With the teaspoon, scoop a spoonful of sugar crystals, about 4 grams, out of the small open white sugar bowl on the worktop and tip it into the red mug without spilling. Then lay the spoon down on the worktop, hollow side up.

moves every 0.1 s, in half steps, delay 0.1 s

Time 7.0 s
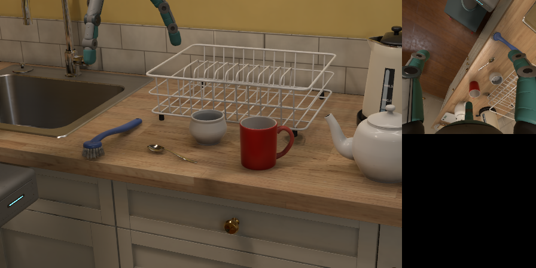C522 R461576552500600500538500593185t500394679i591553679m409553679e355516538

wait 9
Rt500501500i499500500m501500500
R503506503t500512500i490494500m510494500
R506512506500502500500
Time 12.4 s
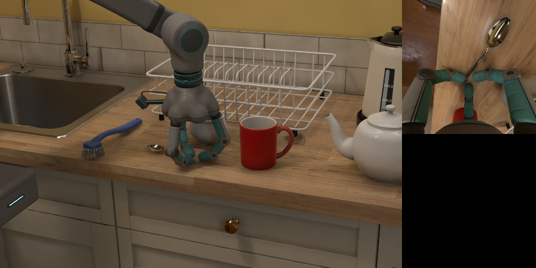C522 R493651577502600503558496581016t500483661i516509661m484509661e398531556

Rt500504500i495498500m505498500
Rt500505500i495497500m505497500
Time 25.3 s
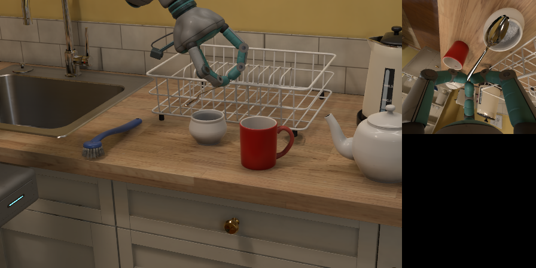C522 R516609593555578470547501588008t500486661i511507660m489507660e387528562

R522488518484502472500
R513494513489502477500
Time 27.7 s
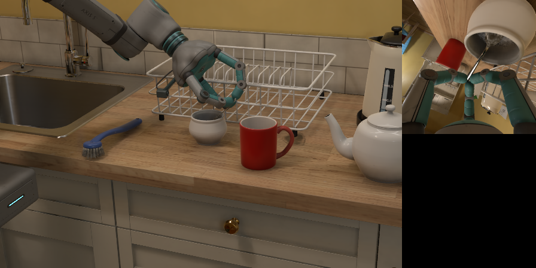C522 R517625597565563458555499583008t500486661i511507660m489507660e392534568

R501508498509502518500
R501506496510502516500
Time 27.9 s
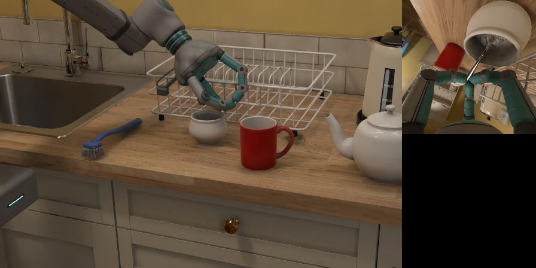C522 R517627597561569460556499583008t500486661i511507660m489507660e393534569

R504504493511504516500
R504504493511506518500
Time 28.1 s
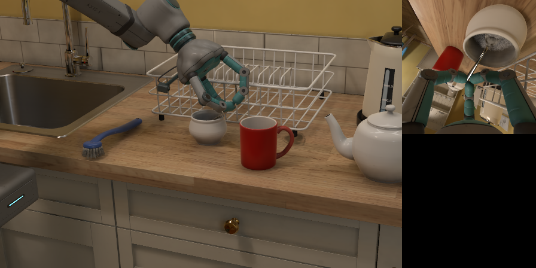C522 R517628596556574462557499582008t500486661i511507660m489507660e394534568

R506504494512504521500
R509506492514504521500
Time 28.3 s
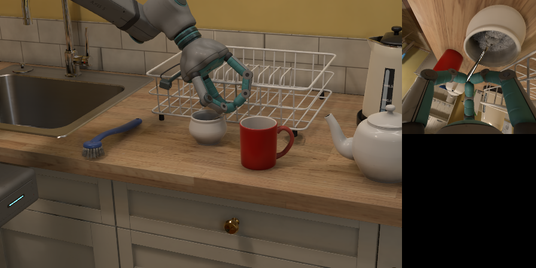C522 R517628596550579464558500581008t500486661i511507660m489507660e396535568

R510506489515506524500
R510506489515506524500
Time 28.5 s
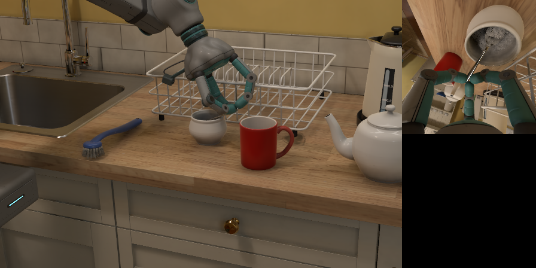C522 R518629595543585468560500580008t500486661i511507660m489507660e399536568

R511508487517506525500
R513510487518506527500
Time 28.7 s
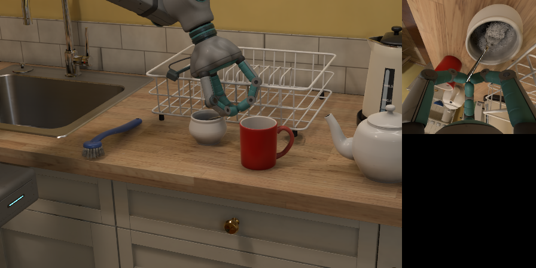C522 R519630594534590473561501579008t500486661i511507660m489507660e402537568

R513512487520506528500
R511512485520506528500
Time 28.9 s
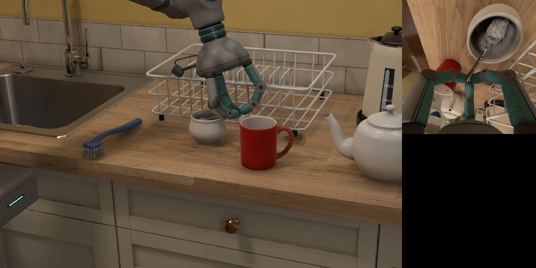C522 R520632592524595479563501578008t500486661i511507660m489507660e407540568

R509512484520506528500
R507512485520508528500
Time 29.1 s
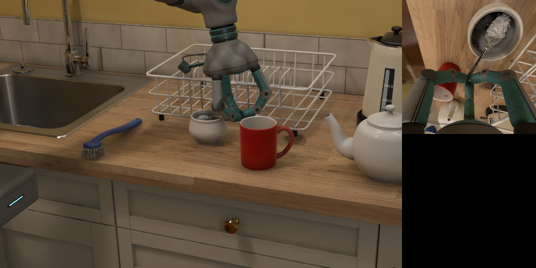C522 R520633591513598486565502576008t500486661i511507660m489507660e413544567

R504504489520508523500
R501496490515506518500
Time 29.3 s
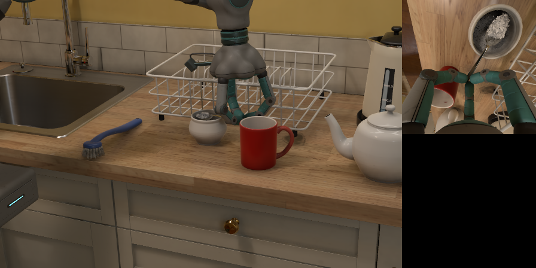C522 R521635590503600494567503574008t500486661i511507660m489507660e418548566

R501490492509506511500
R500492494504504508500
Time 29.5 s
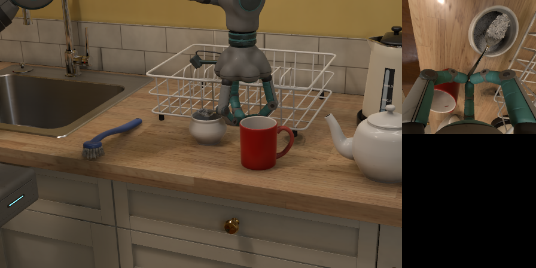C522 R521634589497600499568503573008t500486661i511507660m489507660e420549565

hold
R501498498
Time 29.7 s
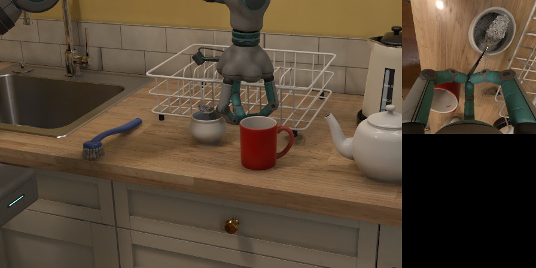C522 R520633589495600500569503572008t500486661i511507660m489507660e420550565

hold
R500498500
